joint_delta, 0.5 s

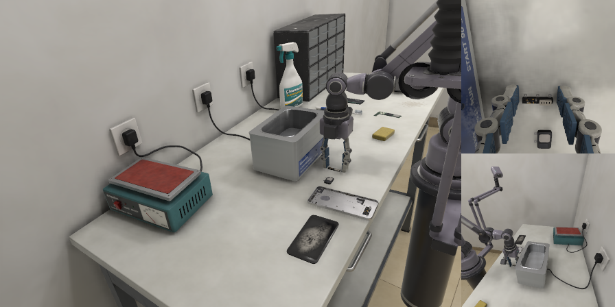R joints -13 -2 139 0 90 103, 270 62 18, 0 0 -100, -100 0 0, 43. Camera -37 858 536, 58 -66 -48, -79 -60 -13

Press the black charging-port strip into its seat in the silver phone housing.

R500500500500499499491
